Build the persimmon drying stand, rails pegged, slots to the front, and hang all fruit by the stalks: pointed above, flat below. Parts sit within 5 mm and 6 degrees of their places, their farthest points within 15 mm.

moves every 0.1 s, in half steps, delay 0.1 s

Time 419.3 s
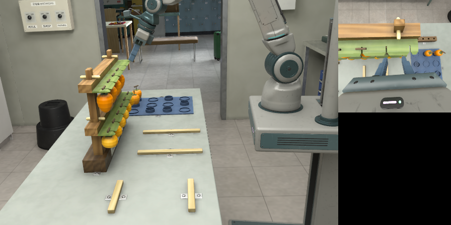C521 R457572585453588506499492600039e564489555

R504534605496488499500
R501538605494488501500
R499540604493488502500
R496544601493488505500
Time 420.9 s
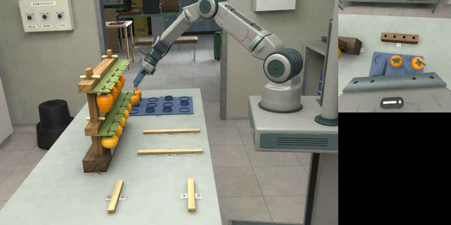C521 R449619652440579490485501599042e541525608

hold
hold
hold
R493514496
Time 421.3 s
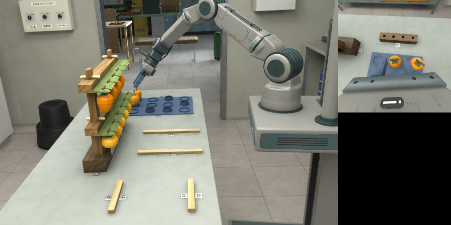C521 R449620652439579490485501599042e541527609

R487526497500502500500
R483534496
R486528498
R493516496
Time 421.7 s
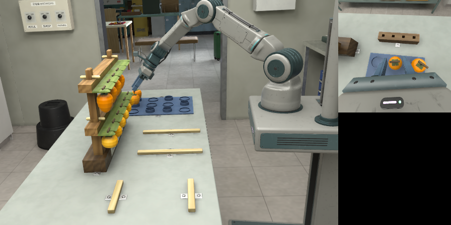C521 R447624652439579491486501599042e539530610

hold
R500498500
hold
R499500502500500500487
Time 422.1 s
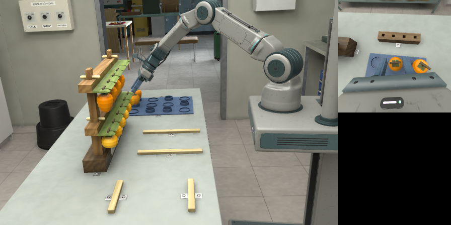C521 R446626651439579491486501599042e538531610

R500500500
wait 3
R500500500
hold
hold
R500480497
R501460490
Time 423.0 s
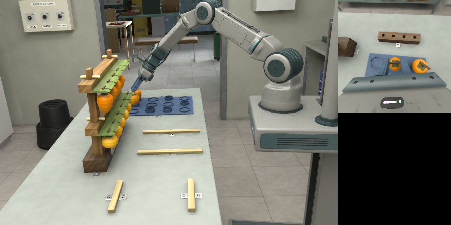C521 R446626652439579491486501599030e538531610

R504436467
R509428442500498500500
R510424422
R513428412498500499500
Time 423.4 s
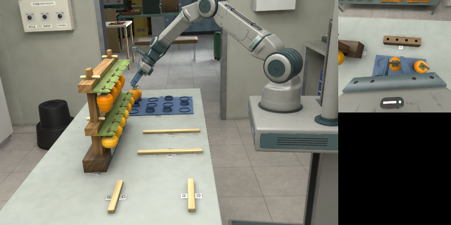C521 R446616646439579491486501599030e541522605

R518432410498504499500
R523432410500510500500
R531434413500516500500
R535436415499520502500
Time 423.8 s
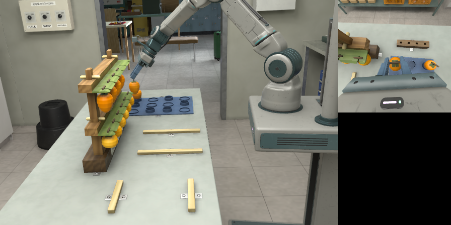C521 R450602628439579492489501599030e548507592

R535440415499522502500
R532442412500522503500
R523444407502518501500
R514446402502514501500
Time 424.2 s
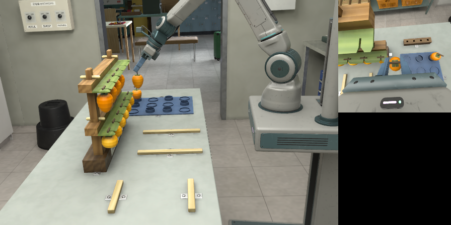C521 R456591613438578500502501600030e559494576

R501450399
R489454397499500502500
R479460404499494502500
R476468417499492502500
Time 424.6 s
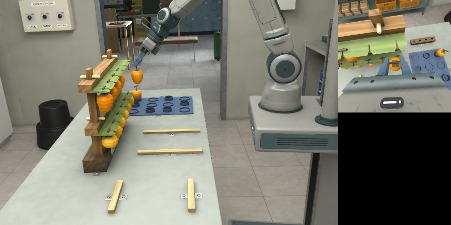C521 R458579590437578506509500600030e566488561

R480478439500492500500
R487486463500494500500
R493492484
hold
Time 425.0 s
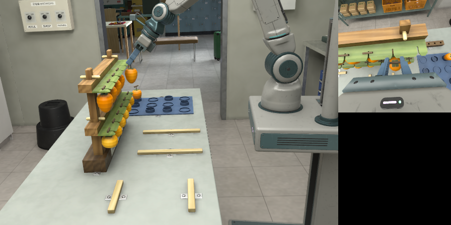C521 R454574577437577503505501600030e567488556

hold
hold
R486500501
R472500503502498501500
R462502502
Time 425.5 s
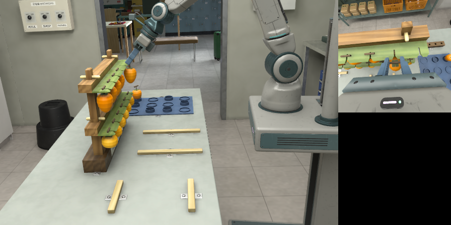C521 R453574576437577502504501600030e566488556

R465500502
R475500502e475510492
R483502502
R490502499
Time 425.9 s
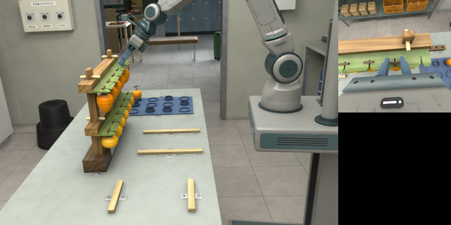C521 R447574577436577502503500600030e560490555

R496500499500500500509
R500498500
hold
hold
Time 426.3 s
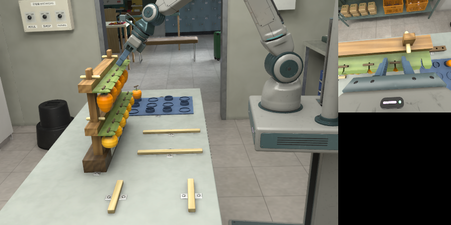C521 R445574577436577502503500600039e559491555

hold
hold
R513492506499502502500
R525482521499506502500
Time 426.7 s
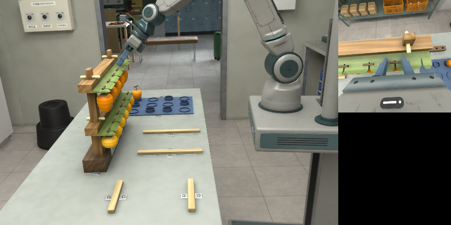C521 R445574577436577502503500600039e559491555

R527478559499518504500
R517484598498530506500
R508492621496536505500
R506496627495536503500
